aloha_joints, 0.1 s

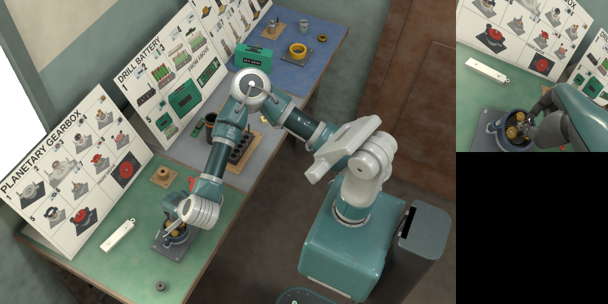R joints 108 6 -110 110 -112 90 -52, 477 87 99, 5 0 -100, 93 -37 5, 0, tips 16 38 124, 17 58 125, 6 45 63, -10 43 56, -22 42 51. Torso joints 667. Base. Camera 39 548 1265, 29 -51 -81, -88 -47 -2
[1.890, 0.110, -1.916, 1.923, -1.960, 1.570, -0.915, 0.00, 0.016, 0.038, 0.124, 0.017, 0.058, 0.125, 0.006, 0.045, 0.063, -0.010, 0.043, 0.056, -0.022, 0.042, 0.051, 0.667, 0.000, 0.000, 0.000]

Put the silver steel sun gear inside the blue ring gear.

[1.881, 0.105, -1.924, 1.922, -1.968, 1.568, -0.907, 0.00, 0.018, 0.047, 0.121, 0.018, 0.049, 0.122, 0.006, 0.045, 0.063, -0.011, 0.043, 0.055, -0.021, 0.041, 0.051, 0.667, 0.000, 0.000, 0.000]
